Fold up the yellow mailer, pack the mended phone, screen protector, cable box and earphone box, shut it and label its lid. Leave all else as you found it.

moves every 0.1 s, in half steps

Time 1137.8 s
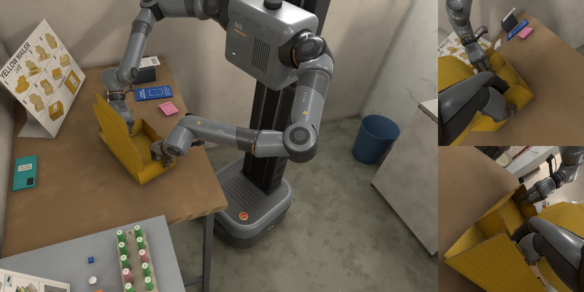C547 R416724473469591473566500425000t516539623i524553623m506553624r486543556e441644579 L462723438491599492561499421007t517461622i525437624m506438624r486457555e564656403

Lt500500499i500499500m500499500
Lt500506500i500495500m500495500r500501502
Lt500511501i501494500m500493500r500502508
Lt500512502i501494500m500493501
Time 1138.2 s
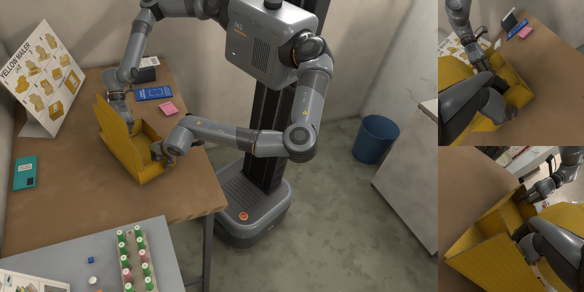C547 R416724473469591473566500425000t516539623i524553623m506553624r486543556e441644579 L462723438491599492561499421021t517469622i526431624m506432624r487459557e564656403

L504520495t500507501i500496500m500497501r500501513
Ri499488495 Lt500503501m500500501r500500512
hold
Lt500497500i500501500m500501500r500499509
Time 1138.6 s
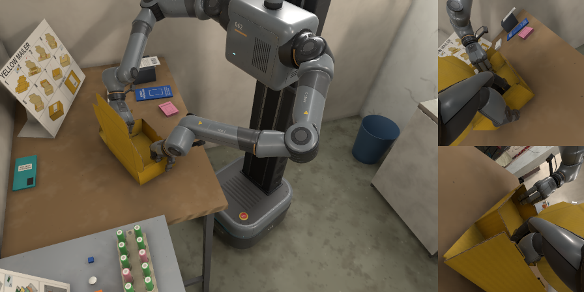C547 R417724473469591473566500425000t517540623i524553624m506553624r486543556e441644579 L463722437490599492561499421029t517474624i526427625m506429625r487460563e565656403

Lt500495500i500504500r500499505
Li500502500r500499504
Lt500497500i500499500
Lt500497500
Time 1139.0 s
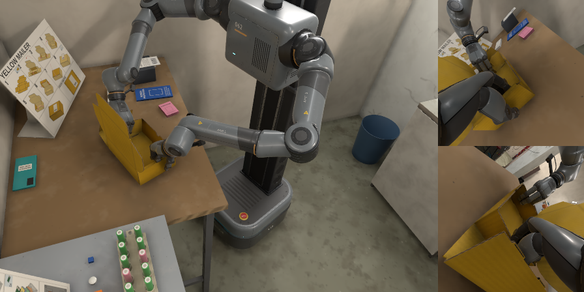C547 R417724473469591473566500425000t517540623i524553624m506553624r486543556e441644579 L463722437490599492561500421023t517469623i526428625m506429625r487460563e565656403

Lt500497500
Lt500497500
Lt500497500
Lt500497500
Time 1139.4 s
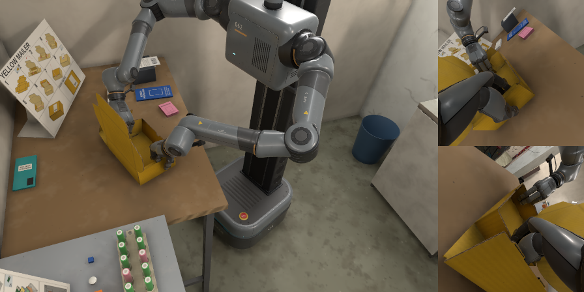C547 R417724473469591473566500425000t516540623i524553624m506553624r486543556e441644579 L462722437490599492561500421020t517465624i526427625m506429625r487460562e565656403

Lt500497500
Lt500497500
Lt500497500
Lt500497500
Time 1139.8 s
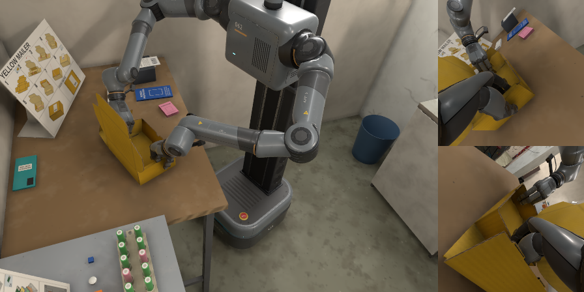C547 R417724473469591473566500425000t516540623i524553624m506553624r486543556e441644579 L462723437490599492561500421017t517461624i526427625m506429625r487460562e565656403

Rt506526488m500482489 Lt500497500
Lt500497500
Lt501491496i500506499m500506498r500499503
Lt502480491i499511498m500512496r500499501
Lt504473485i499515496m500515494r500499498
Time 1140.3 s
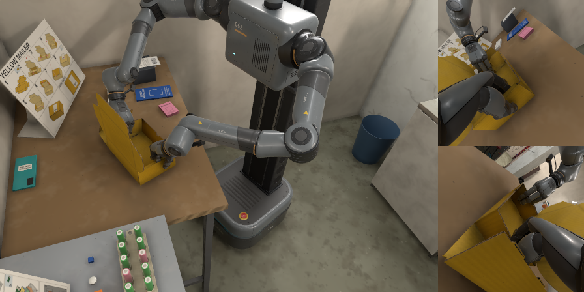C547 R417724473469591473566500425000t517539623i524553624m506552624r486543556e441644579 L462723437490599492561499421010t517459623i526431624m506433624r487459562e565656403

Lr500499498
Lt504473486i499511497m500512495r500499498
Lr500500498
Lm500511496
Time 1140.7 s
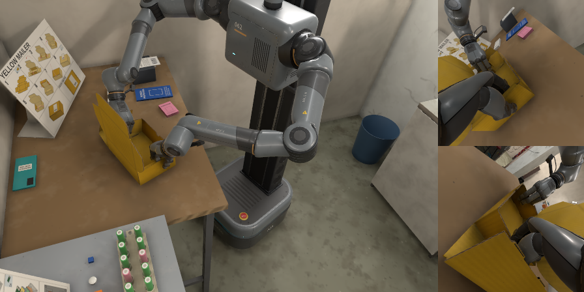C547 R416724473469591473566500425000t517539623i524553624m506553624r486543556e441644579 L462723437491599491561498420007t517459622i525434623m506435623r486456559e564656403

Lr500501499
hold
hold
R497508503t504520491i499491496m500486492
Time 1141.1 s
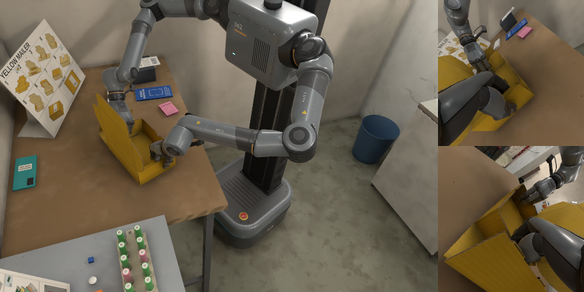C547 R416724473469591473566500425000t517539623i524553624m506553624r486543556e441644579 L462723437492599491560498420007t517459622i525434623m506436623r486456558e564656403

R497504503t501507498i500497499m500495498
R497502501t500499500i500501500m500501500
R499494502
R509458505i500501500
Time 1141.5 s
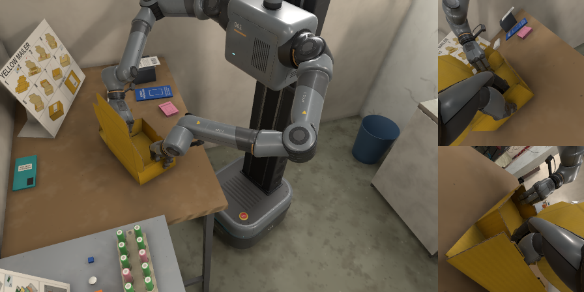C547 R416723474469591473566500425001t516537623i524554624m506555625r486543556e441644579 L462723437492599491560498420006t517458622i525435623m506437623r486456558e564656403

R518420508t501500500i500502500m500501500
R518414510498508489500t501496500i500505500m500505499r500500501e507446530
R511430512495518477500t500488500i501511501m500514500r500499505e509452529
R502446513491526470500t500484500i501516501m500517500e512462527
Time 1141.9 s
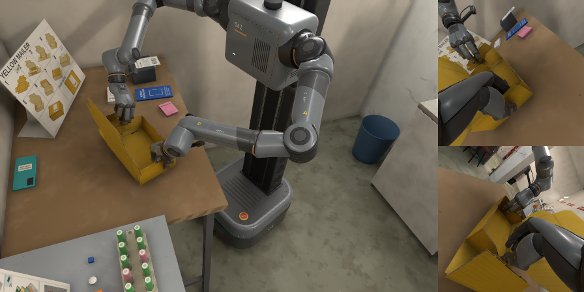C547 R421705477476593473558492419017t517530623i525562624m506564625r487542559e442633586 L463723437492599491561498421004t517458622i525437623m506438622r486456557e564656403

R494458519489530465500t500482500i502518500m500518500r500499505 L499520502
R487468525489530463500t500482500i502519500m500516500r500499505 L500520500
R481476532489530463500t500482500i502518500m500517500r500499505
R475484536489532463500t500485500i501513500m500513500r500499504
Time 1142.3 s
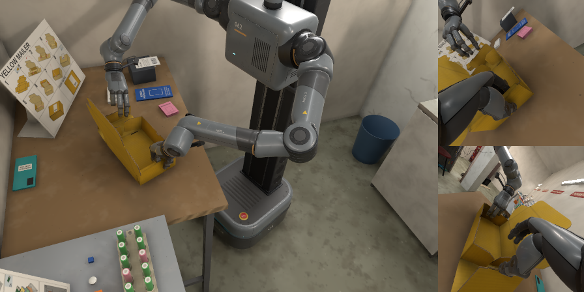C547 R419698483495595468533471410062t517508623i527586625m506586625r487541565e446627592 L463723437492599491561498420004t517458622i525437623m506438622r486456557e564656403

R470492538489532463500t500489500i501507500
R468496540489530463500t500496500
R466502539489530463500t499500500
R466508539489530463500t500502500e516522522
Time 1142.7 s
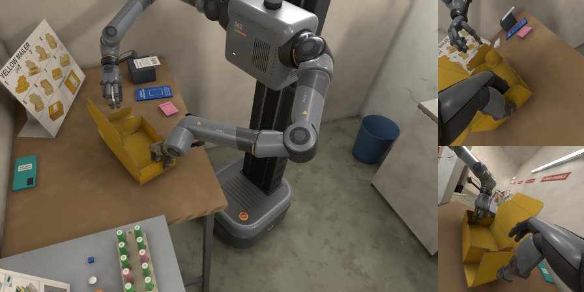C547 R414696491511591461505460409073t517501623i528590625m506591625r487540567e450626597 L463723437492599491561498420004t517458622i525437623m506438622r486456557e564656403

R463514540491532463500e519532525
R463520540491532463500e519536524
R464520536490528467500e517536518
R478514522494518479500e513524513
